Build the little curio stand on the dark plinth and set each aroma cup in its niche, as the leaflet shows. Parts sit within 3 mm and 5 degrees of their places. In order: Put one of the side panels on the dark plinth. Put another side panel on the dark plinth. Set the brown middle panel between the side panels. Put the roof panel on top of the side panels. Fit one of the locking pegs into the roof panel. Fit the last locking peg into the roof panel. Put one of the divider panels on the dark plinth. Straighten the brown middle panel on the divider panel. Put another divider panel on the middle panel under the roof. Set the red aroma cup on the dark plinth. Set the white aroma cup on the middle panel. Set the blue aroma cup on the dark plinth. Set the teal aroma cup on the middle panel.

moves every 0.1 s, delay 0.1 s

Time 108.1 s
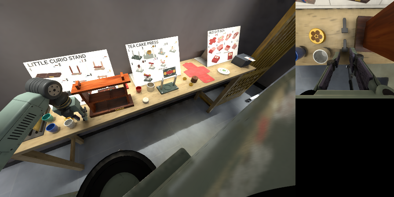C550 R408623321496599511593500536027e403579226

R499514502
R499510501
R500505501
hold
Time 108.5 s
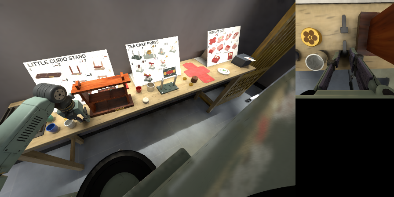C550 R408628322496599511593500536027e403581226

hold
hold
hold
R500500499500500500473
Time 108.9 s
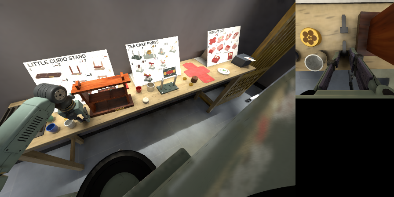C550 R408628322496599511593500536027e403581226

hold
R500500500
hold
hold
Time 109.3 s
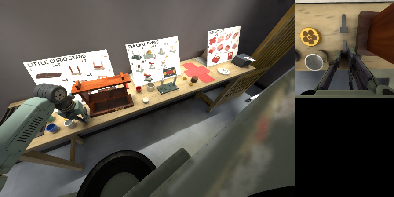C550 R408628322496599511593500536020e403581226

hold
hold
hold
R500487499
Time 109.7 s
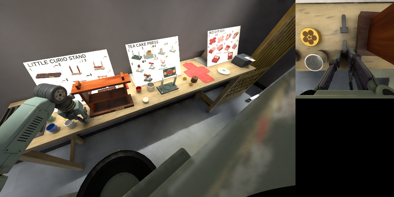C550 R408628322496599511593500536019e403581226

R500474497500501500500
R495464494500507501500
R488463493499515502500
R481467492499522503500e502488497
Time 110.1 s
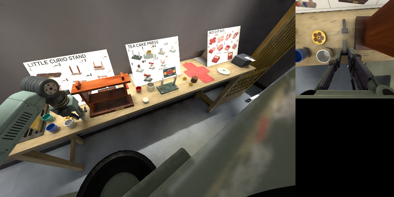C550 R406614320495599512597502525019e403574225

R478474492499526503500e503483495
R477476493498528503500e504475493
R477474494498529503500
R479477494498529503500e503482499
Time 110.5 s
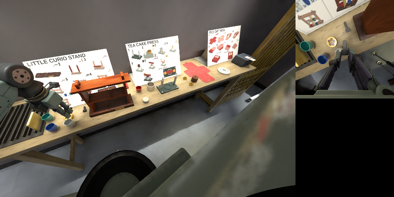C550 R396602317496599511599506485019e404565223

R480476496498529503500e504477500
R483475498498529502500e503479504
R486474501498529501500e504476506
R490473505498530501500e503478511
